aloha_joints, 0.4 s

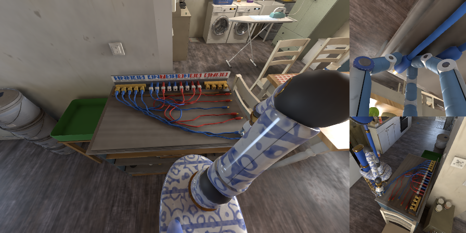R joints 52 16 7 127 -23 30 -34, 303 -308 28, 0 -23 -97, 99 12 -3, 10, tips 0 -18 145, 8 9 142, -2 9 141. Torso joints 494. Base. Head -4 53. Camera 14 146 650, 60 -4 -80, -7 -100 0
[0.915, 0.274, 0.127, 2.222, -0.402, 0.520, -0.585, 0.07, 0.000, -0.018, 0.145, 0.008, 0.009, 0.142, -0.002, 0.009, 0.141, 0.494, 0.000, 0.000, 0.000, -0.070, 0.925]

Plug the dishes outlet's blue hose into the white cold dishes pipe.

[0.907, 0.117, 0.184, 2.180, -0.293, 0.709, -0.661, 0.21, 0.000, 0.014, 0.124, -0.021, -0.011, 0.115, 0.022, -0.013, 0.114, 0.494, 0.000, 0.000, 0.000, -0.070, 0.925]
